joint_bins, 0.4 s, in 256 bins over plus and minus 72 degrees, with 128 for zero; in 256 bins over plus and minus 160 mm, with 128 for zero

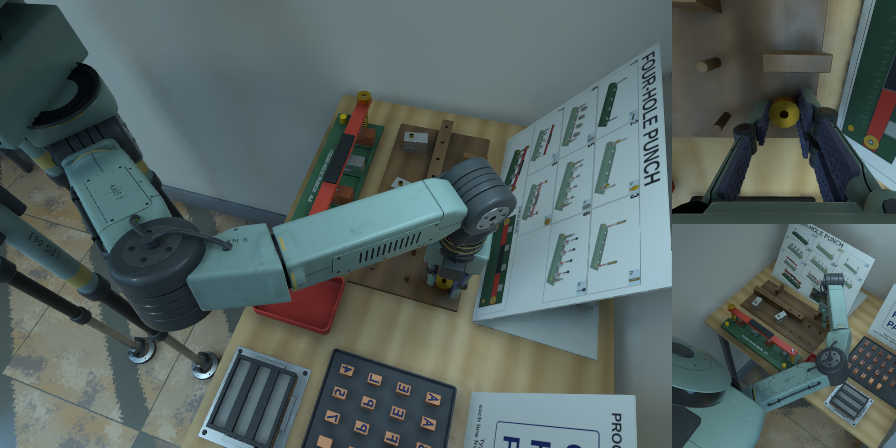R joints 47 104 -97 80 -75 85 -51, 815 -70 29, 0 0 -100, 99 -13 0, 28. Torso joints 593. Base. Camera 729 -376 687, -15 50 -85, 98 18 -7

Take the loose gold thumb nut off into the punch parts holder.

128 128 128 128 128 128 128 89 128 128 128 128
